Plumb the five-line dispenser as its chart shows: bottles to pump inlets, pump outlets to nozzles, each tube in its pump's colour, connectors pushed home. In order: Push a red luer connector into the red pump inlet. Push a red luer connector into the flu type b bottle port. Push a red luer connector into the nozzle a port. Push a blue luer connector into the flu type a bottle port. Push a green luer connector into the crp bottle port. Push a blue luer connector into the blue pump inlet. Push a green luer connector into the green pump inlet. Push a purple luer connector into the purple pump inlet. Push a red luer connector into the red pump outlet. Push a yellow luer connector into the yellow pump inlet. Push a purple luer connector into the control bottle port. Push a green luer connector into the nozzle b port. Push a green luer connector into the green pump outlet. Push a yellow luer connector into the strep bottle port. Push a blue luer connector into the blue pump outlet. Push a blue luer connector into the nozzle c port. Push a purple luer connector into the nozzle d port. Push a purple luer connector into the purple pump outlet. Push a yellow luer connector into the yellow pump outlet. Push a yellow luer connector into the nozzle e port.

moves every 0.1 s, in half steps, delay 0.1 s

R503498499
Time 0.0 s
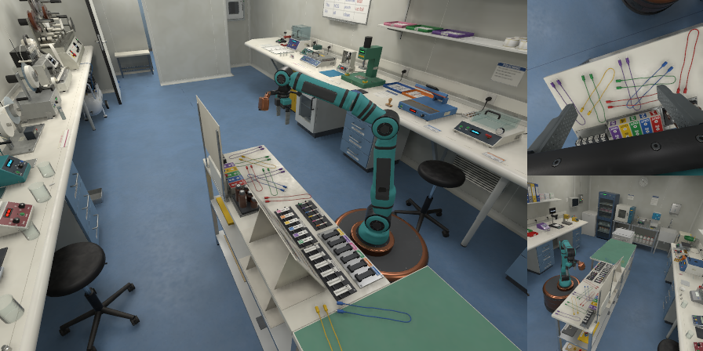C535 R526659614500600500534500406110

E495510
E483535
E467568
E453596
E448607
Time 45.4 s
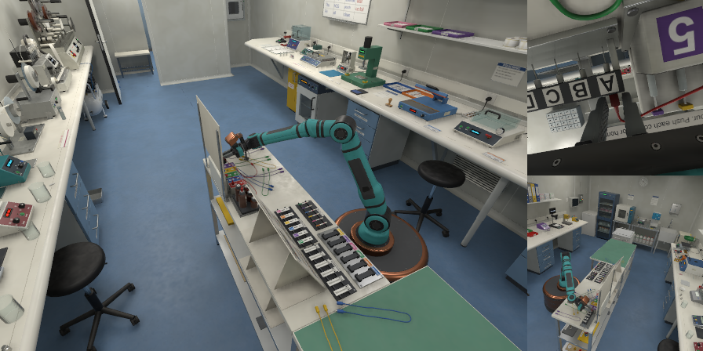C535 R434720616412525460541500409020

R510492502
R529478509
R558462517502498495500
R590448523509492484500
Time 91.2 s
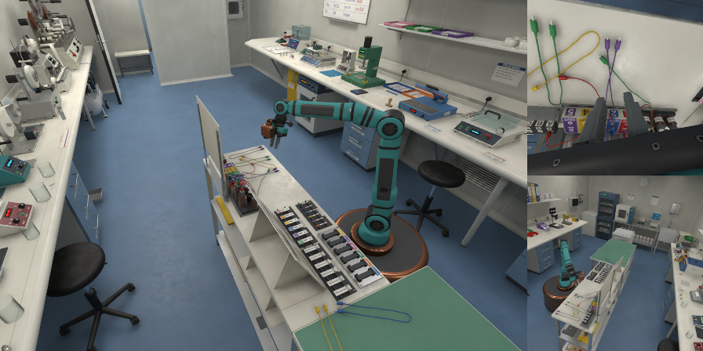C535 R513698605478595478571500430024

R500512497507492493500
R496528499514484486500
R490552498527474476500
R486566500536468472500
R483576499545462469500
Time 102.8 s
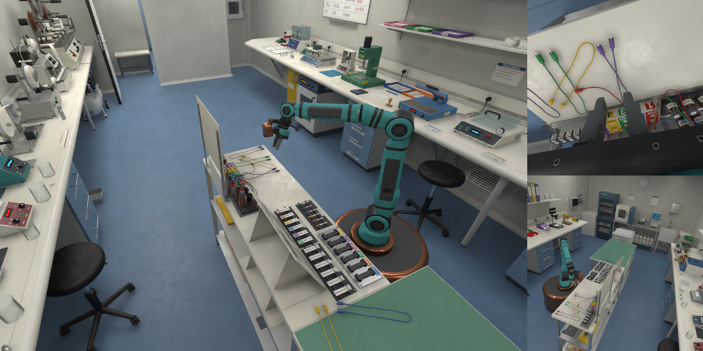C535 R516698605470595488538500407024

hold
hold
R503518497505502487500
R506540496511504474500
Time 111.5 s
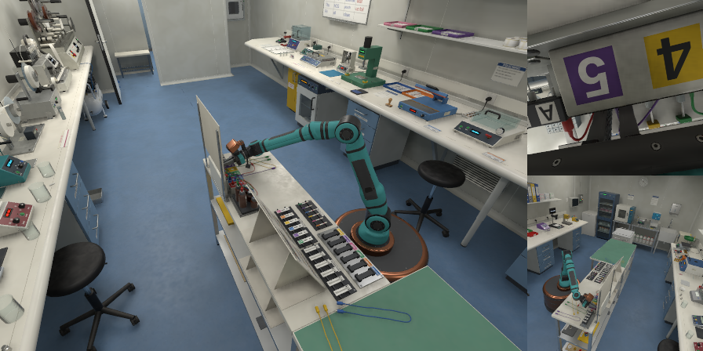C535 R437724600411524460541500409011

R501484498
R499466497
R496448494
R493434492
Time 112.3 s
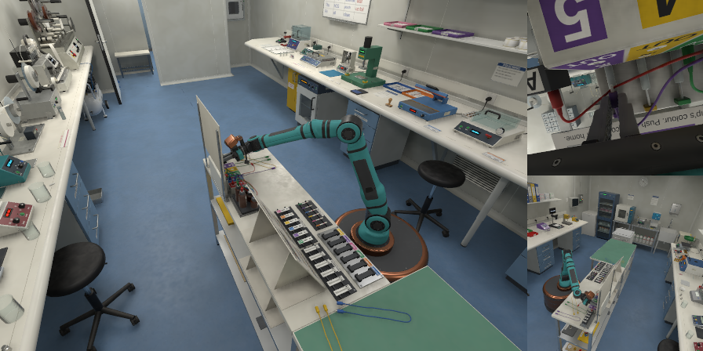C535 R435715599412525460541500409011

hold
hold
R503498499
R504506500
R508516501499500502500
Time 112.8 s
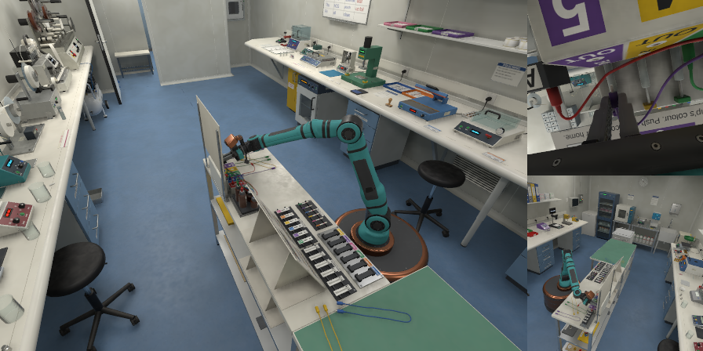C535 R435715599412525460541500409011

R509530504
R513540506
R525534509
R537520514
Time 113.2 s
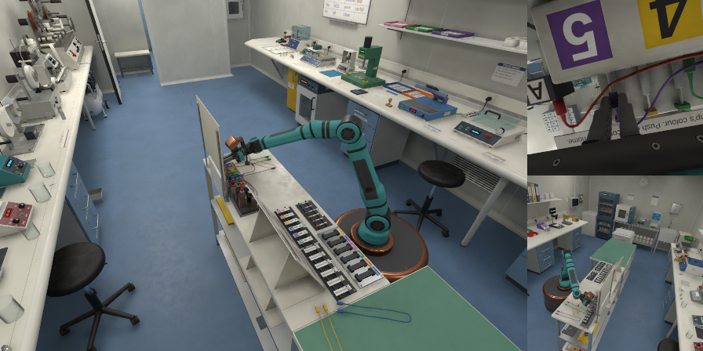C535 R436719600411524460541500409011

R542500514
R532492512
R506490501
R483492490
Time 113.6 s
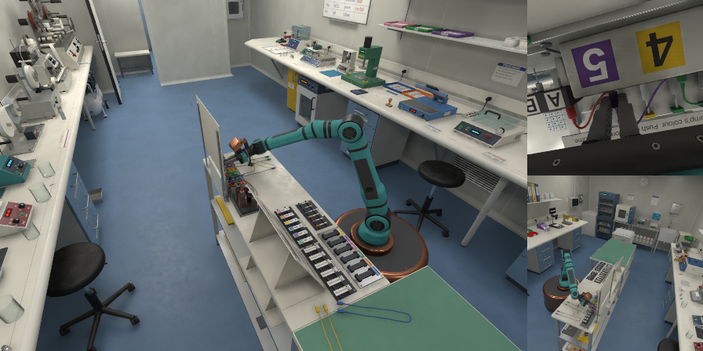C535 R441721602411524460541500409011

R472494485
R472496485
R483496490
hold
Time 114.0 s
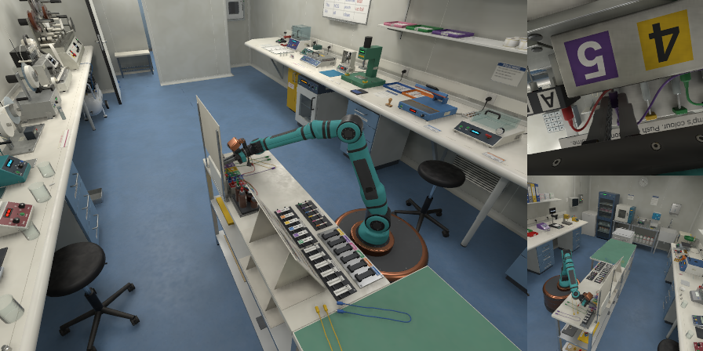C535 R438721601411524460541500409011

hold
hold
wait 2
R503502499
R503506499
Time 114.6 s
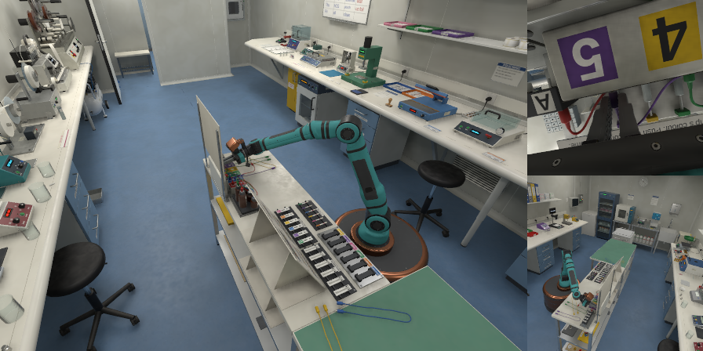C535 R437721600411524460541500409011

R503514499
R503518499
R503520499
R503524499
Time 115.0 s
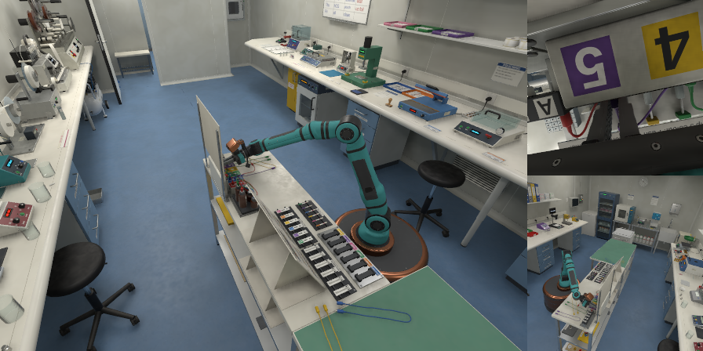C535 R437723600411523460541500409011

R503522499
hold
R503504499
R503494499
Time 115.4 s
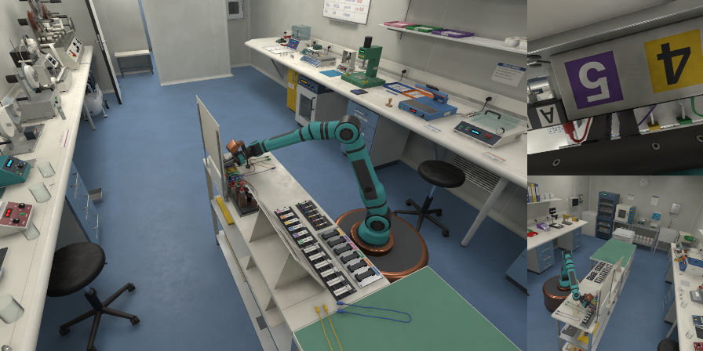C535 R437725600411524461541500409011

R501492498
hold
hold
hold
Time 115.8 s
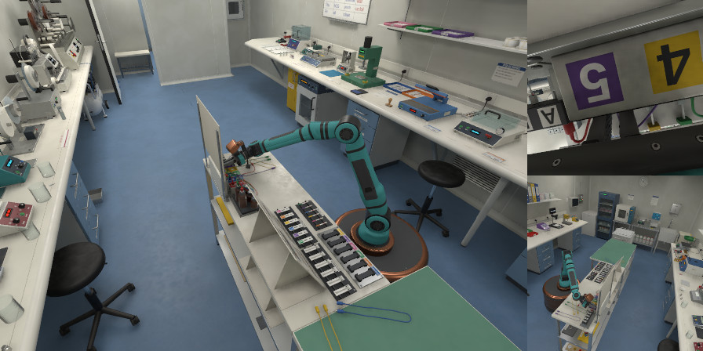C535 R437725600412525460541499409011

R501492498501500503510
hold
hold
hold
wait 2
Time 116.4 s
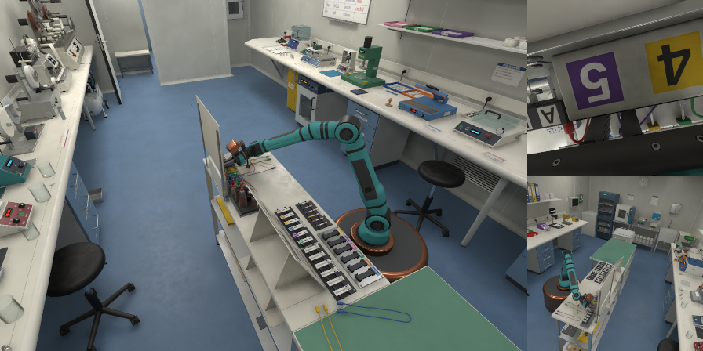C535 R437724600411524460541500409021

R514488504
R534474513
R565458522502500495500
R595446527507500485500
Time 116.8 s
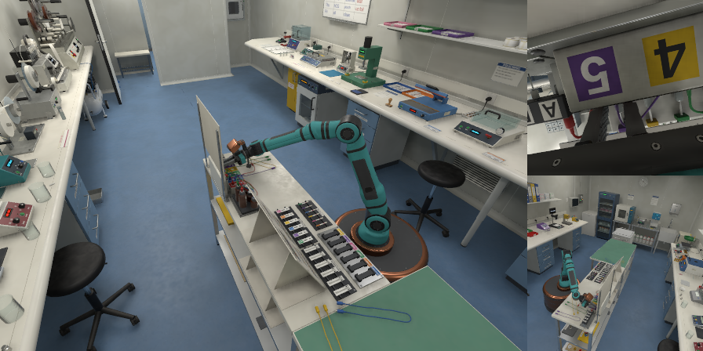C535 R439723601411524460541500409021

R619444527513498471500
R636446524519498458500
R644450521523496449500
R649454520526496444500
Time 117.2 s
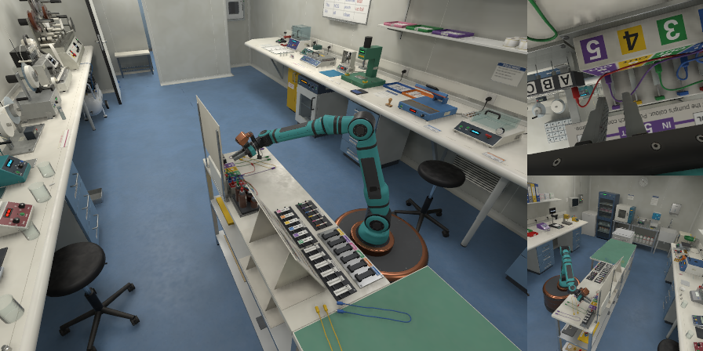C535 R456715605416539461542500409021

R651454521527498442503
R652454520530498441500
R652454519531498439500
R652454520531496439500
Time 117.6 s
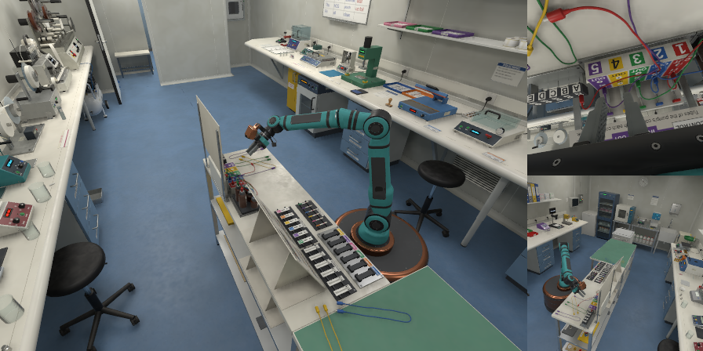C535 R479708608433566467544500410024

R651456519529496441500
R646456520528498443500
R631460516526498448500
R607466514522498457500
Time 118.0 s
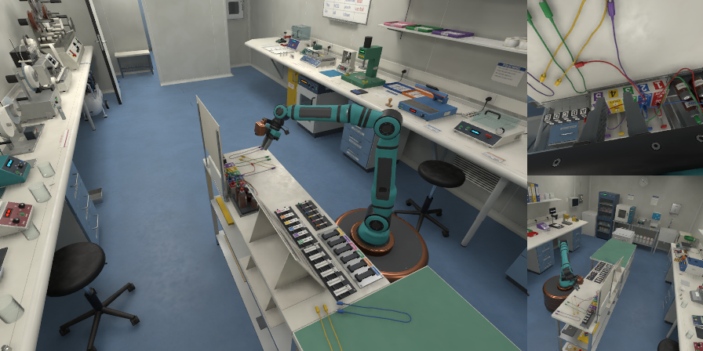C535 R502702611457587478545500411024

R576474509515498470500
hold
hold
hold
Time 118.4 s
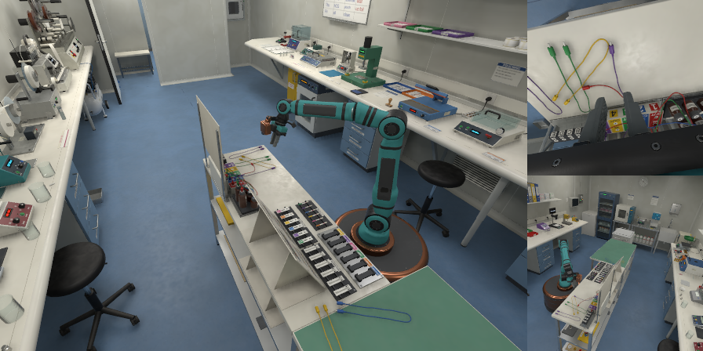C535 R513698612471595485546500411024

R505496498501500498500
hold
hold
R493504501503486495500
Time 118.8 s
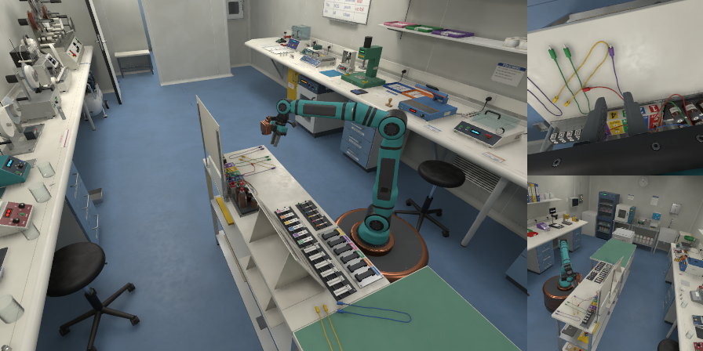C535 R514698612472595486546500411024

R482514504506472492500
R469526508510454485500
R461534512513442482500
R455538514518432480500
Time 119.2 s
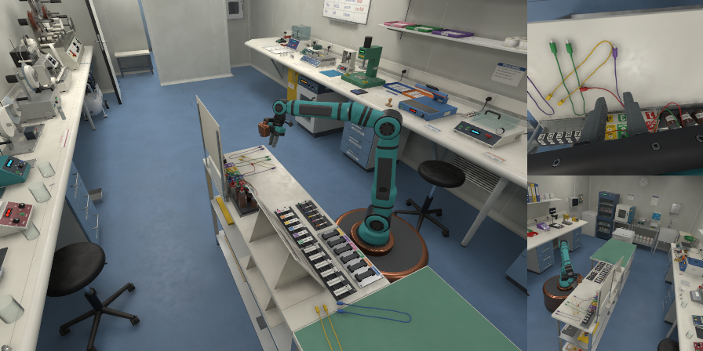C535 R511701613479597485558500419024

R452540516520426480500
R452540516524424484500
R452540515525424483500
R453540516525426487500
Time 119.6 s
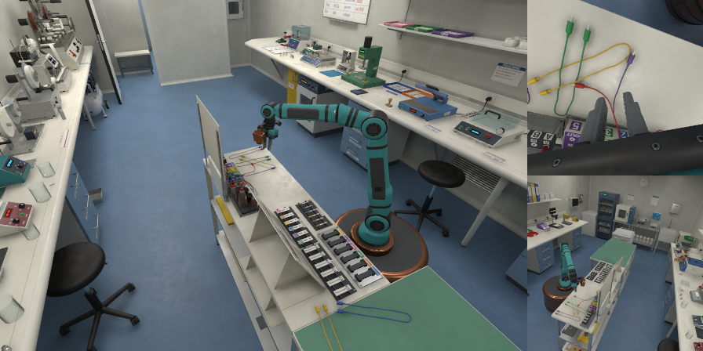C535 R503707616494599491585500447024

R450540517528426489500
R451540517527426493500
R450538516530424497500
R450538517529424500500
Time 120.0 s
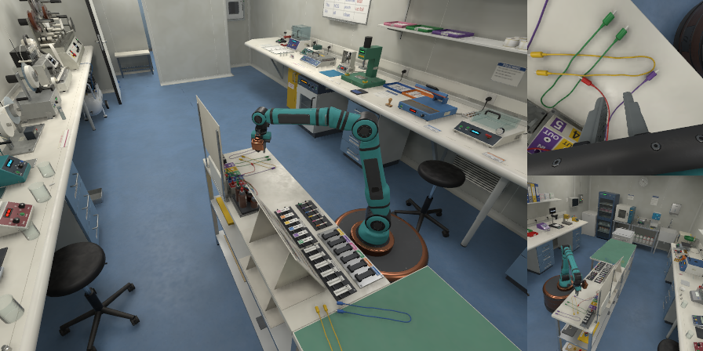C535 R495714619501600504599500485024

R449540515530424503500
R452538516528428504500
R454536513527432507500
R463530511521442506500
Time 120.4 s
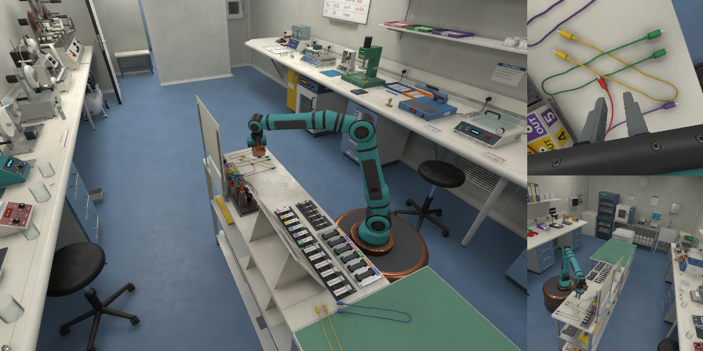C535 R487720621495598519597500525024

R470522510517454507500
R483512506510472506500
hold
hold
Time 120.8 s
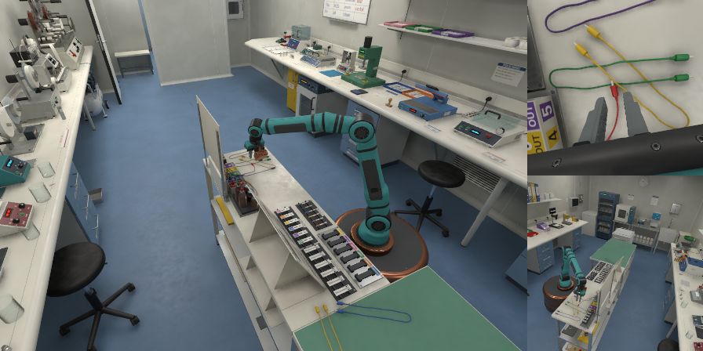C535 R482725623487596525588500547024

hold
hold
R500520500500500500492
R500544500500498500500
R500568500
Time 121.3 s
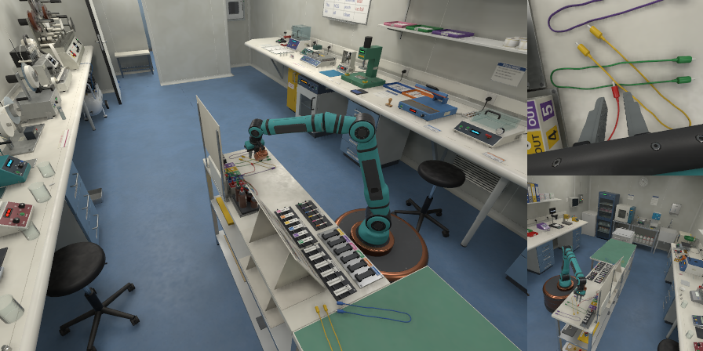C535 R482725623486596525588500548016

R500574500
R500564500
R500548500
hold
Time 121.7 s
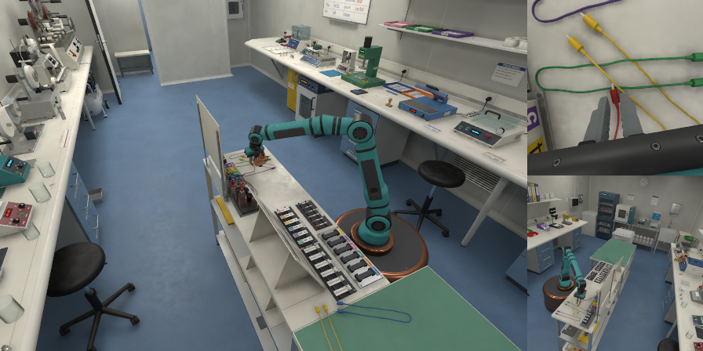C535 R481736623486596525587500549016

R503510499
hold
hold
R503498499500500500484
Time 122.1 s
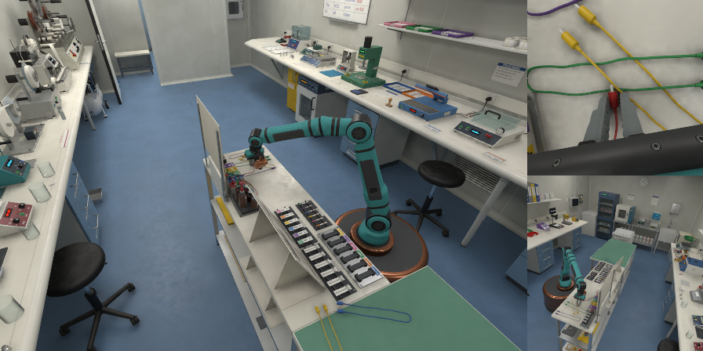C535 R481740623486596525587500549016

hold
hold
hold
hold
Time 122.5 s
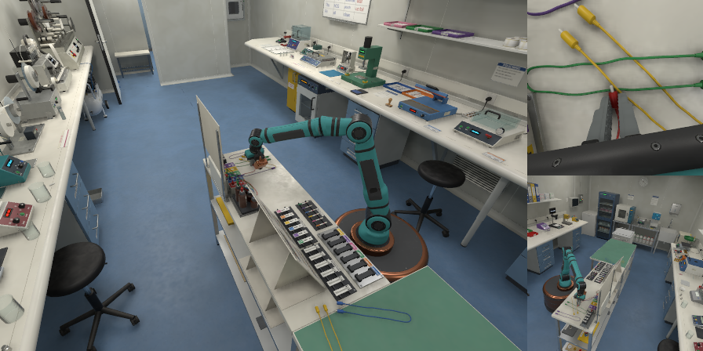C535 R481740623486596525587500549011

hold
R501478498
R502454497500502500500
R502426488493512496500
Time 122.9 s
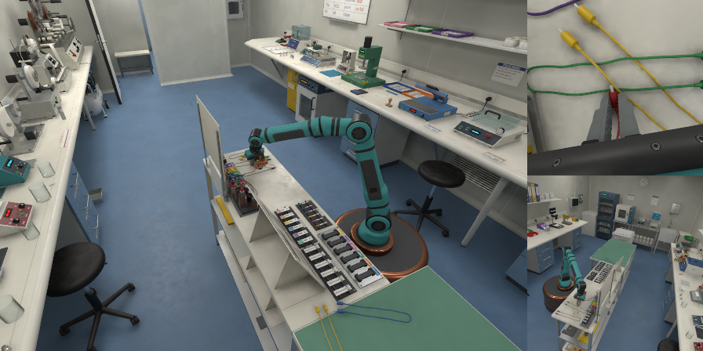C535 R481739623486596525587500549011

R502410476485526494500
R500420462473544490500
R500440451466558488500
R500460444459566489500
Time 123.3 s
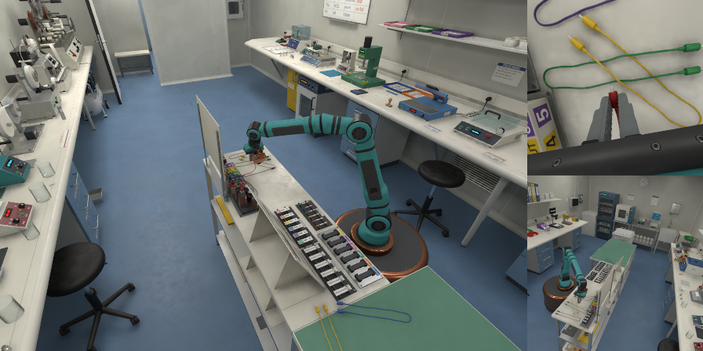C535 R481728620491597521592501539011

R499470439456570492500
R500472438456572496500
R500470437454572500500
R500472438454572504500
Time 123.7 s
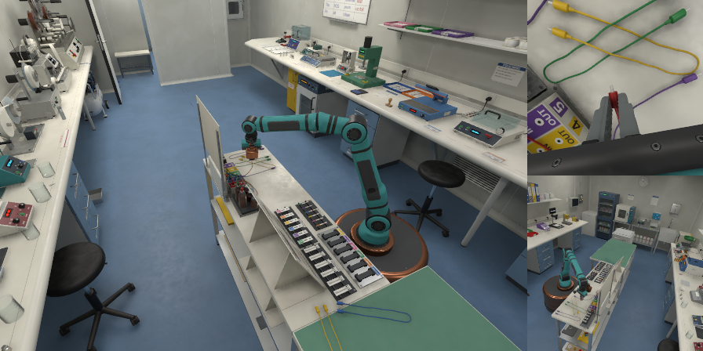C535 R481723612499600501600501504011

R500472438454572509500
R500472437456572515500
R500472438457572519500
R501472438460572523500
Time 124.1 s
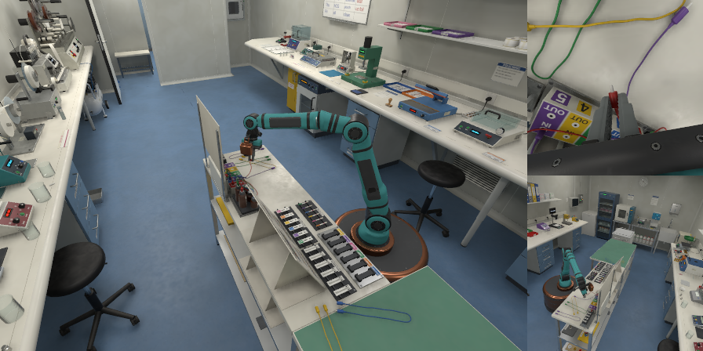C535 R481719602492597479594500466011

R499472438461572525500
R497472437463570532500
R493474433465568536500
R487480426464562543500
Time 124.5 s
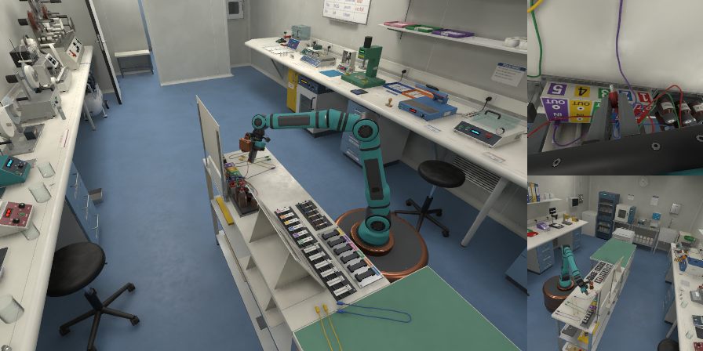C535 R480715593470589466575500434011

R479484417463556551500
R470492412464544556500
R464498410465534559500
R461504416468524558500
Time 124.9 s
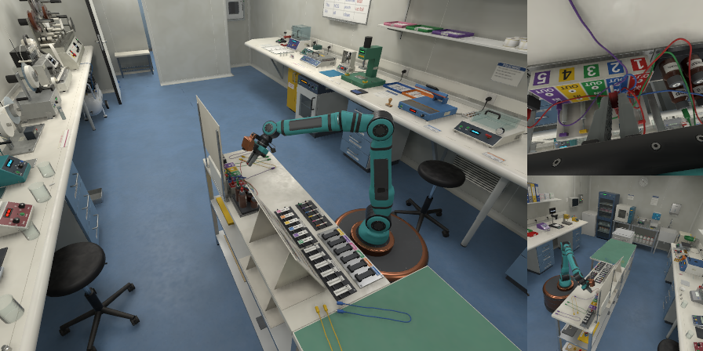C535 R477712581440571464551500414011

R460510422472516555500
R460510428476510553500
R462512435479506548500
R467512443482504543500
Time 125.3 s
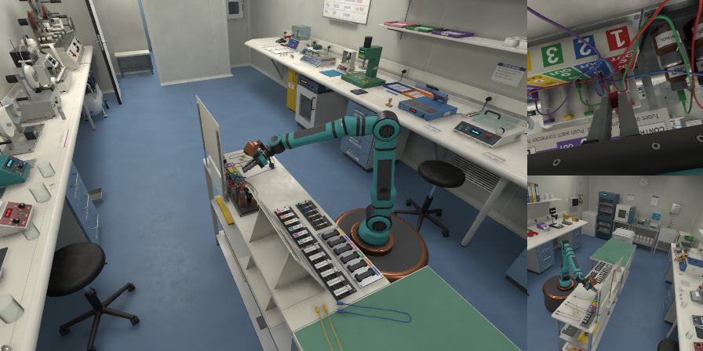C535 R470713568419544462543500410011

R477508459486502531500
R487502476492502518500
hold
hold
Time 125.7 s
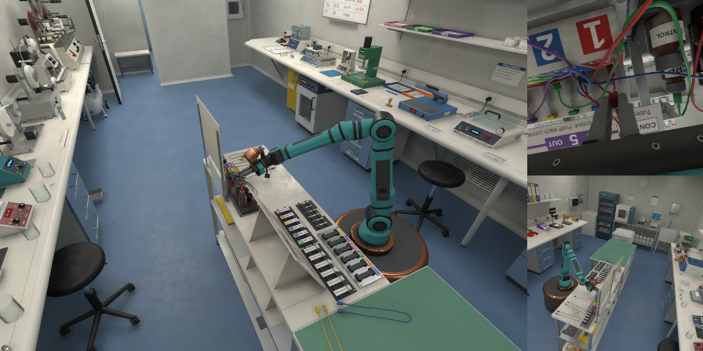C535 R465715560412525460541500409011

hold
hold
R509504495
R513512490
R514526489
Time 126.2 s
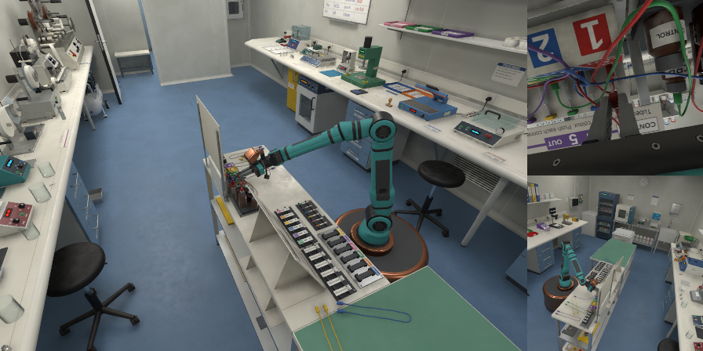C535 R465715560411524460541500409011

R510536493
R508536508
R506528525
R509514539
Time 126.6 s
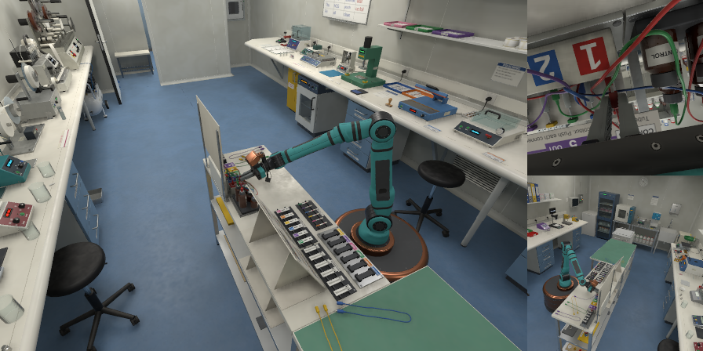C535 R467720559411524460541500409011

R508506545
R507496538
R504492521
R501490494
